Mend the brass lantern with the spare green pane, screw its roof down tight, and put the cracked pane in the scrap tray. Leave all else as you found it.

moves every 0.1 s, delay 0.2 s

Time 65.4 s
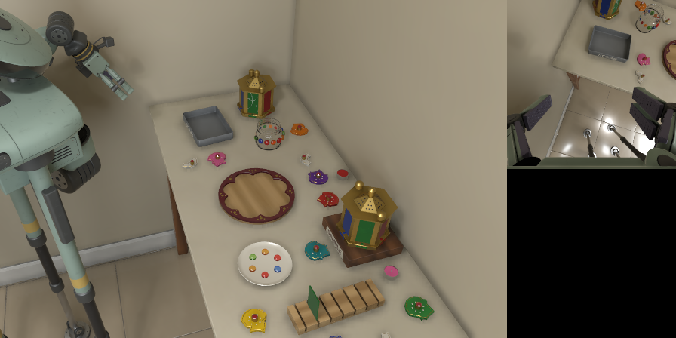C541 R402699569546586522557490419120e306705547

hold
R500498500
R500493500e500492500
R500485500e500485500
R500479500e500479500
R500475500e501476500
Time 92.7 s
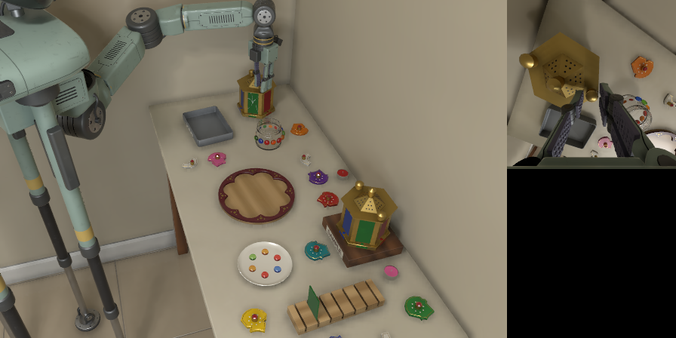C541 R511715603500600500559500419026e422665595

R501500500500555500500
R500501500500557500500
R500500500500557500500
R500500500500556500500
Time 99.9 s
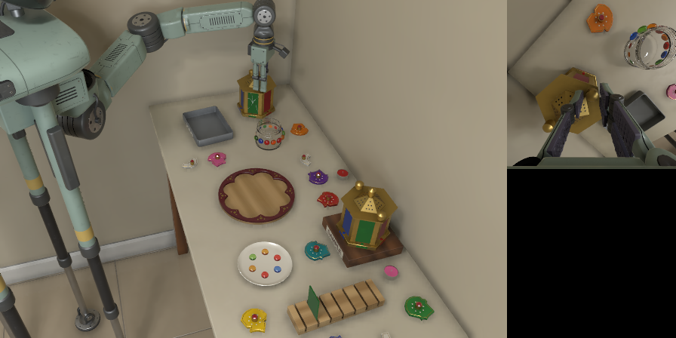C541 R511714603500600500443500418027e422668596

R500500500500558500500
R500499500500555500483
R500500500500536500500
hold
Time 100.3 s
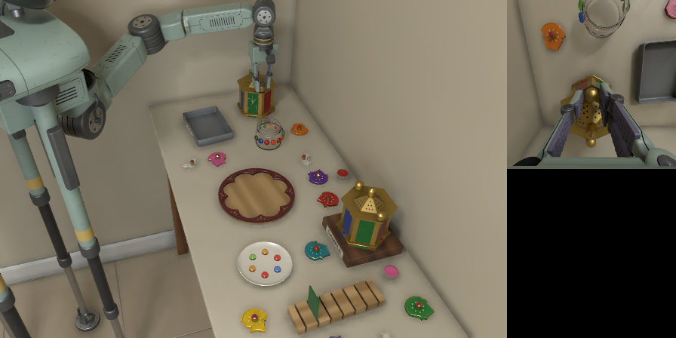C541 R511715603500600500400500491027e422670596

hold
hold
hold
hold
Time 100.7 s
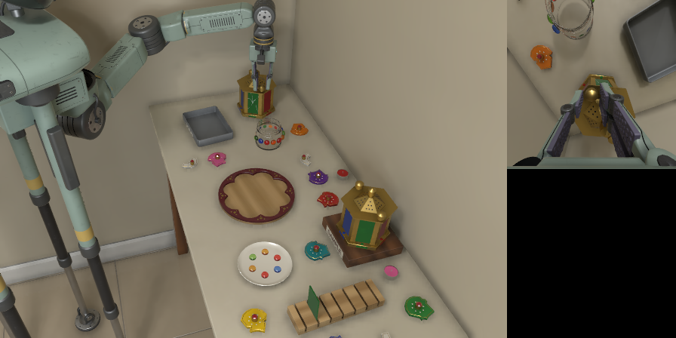C541 R511715603500600500401500511027e422670596

hold
R500500500
hold
hold
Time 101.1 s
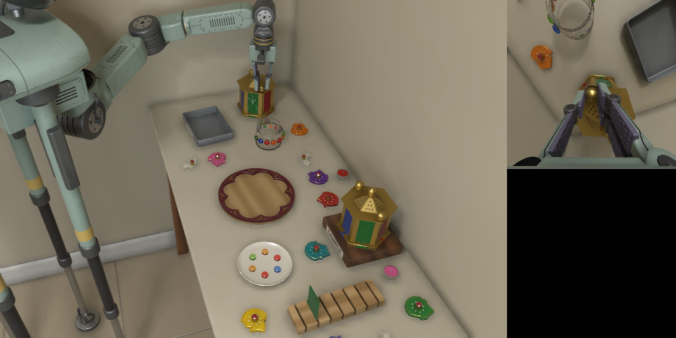C541 R511715603500600500401500511020e423670596

hold
R500500500500496500500
R500500500500476500500
R500500500500454500500
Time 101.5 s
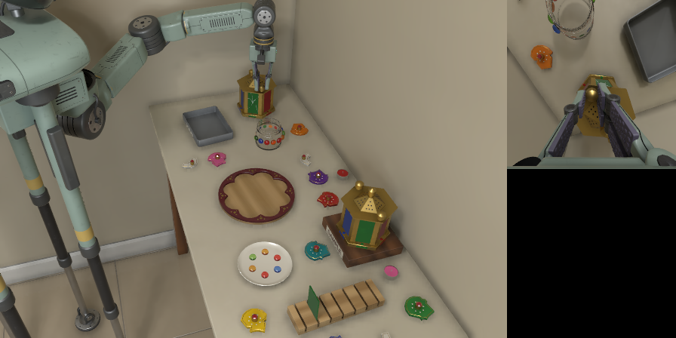C541 R511715603500600500401500510019e422670596

R500500500500443500500
R500500500500442500500
R500500500500440500500e500499500
R500500500500441500500
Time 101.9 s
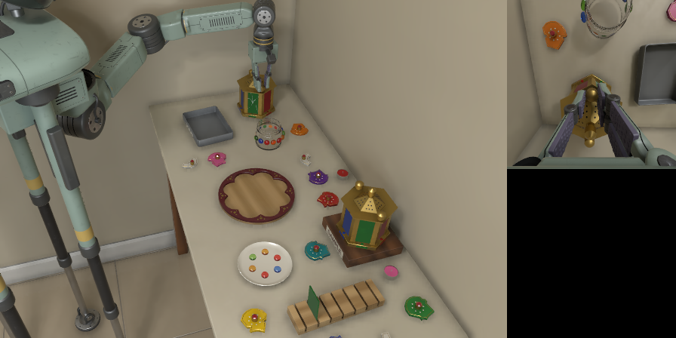C541 R511715603500600500416500446019e422668596

R501500500500442500500
R501500500500442500500
R501500500500441500500
R501500500500440499500
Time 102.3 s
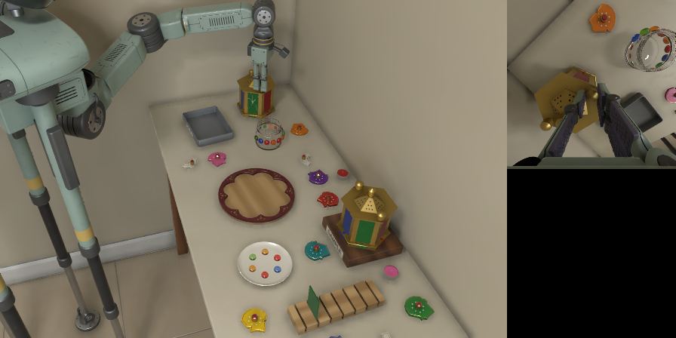C541 R511715603500600500487500401019e422667596

R501500500500440499500
R501500501500441500500
R501500501500442500500
R501500501501441499500
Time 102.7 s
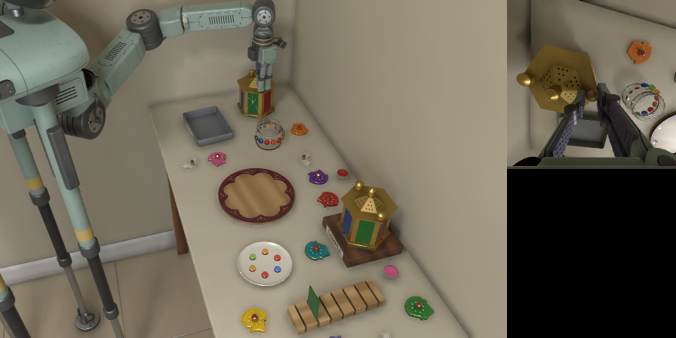C541 R511715603500600500569500427019e422664595

R501500501501441499500
R501500501500440500500
R501500501500441500500
R501500501501442500500
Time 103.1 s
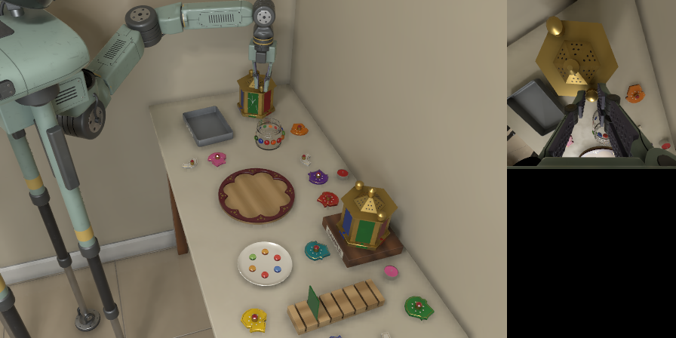C541 R511715603500600500600500507019e421661594

R500500501501440500500
R500500501500445500500
R500498501500465500500
R500497501
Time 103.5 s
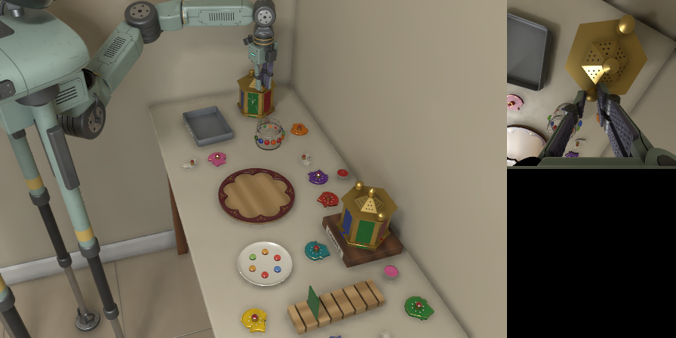C541 R511715603500600500559500580019e421657593

hold
hold
hold
R500493500
